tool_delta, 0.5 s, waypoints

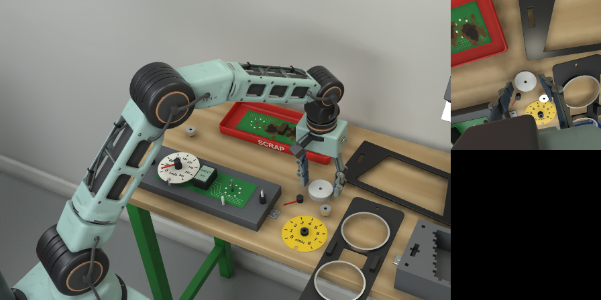R 111 1158 1040, 0 100 -1, 88 0 -48, 69. Base. Camera 1163, -6 70 71, 100 9 0

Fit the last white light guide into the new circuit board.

R499499509500500500477 B500500500
